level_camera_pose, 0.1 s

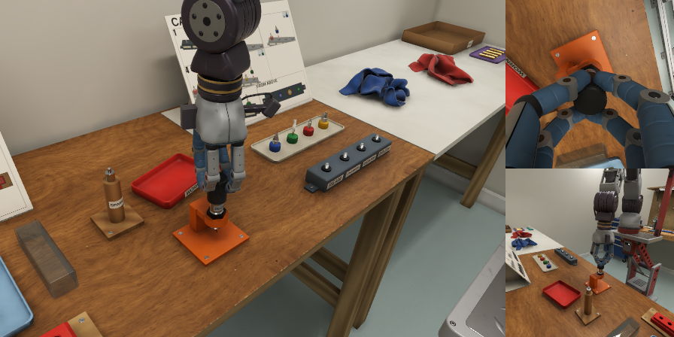R -29 368 491, -1 100 0, 37 0 -93, 2, tips 21 -6 145, 18 12 146, -18 1 142, -18 -8 146. Camera 500, 4 57 82, 100 -8 0
R493592373499600500537500407002t500500500i500500500m500500500r500500500

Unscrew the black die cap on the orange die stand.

R493592372499600500576501435000t497516491i500468482m500481487r500529482
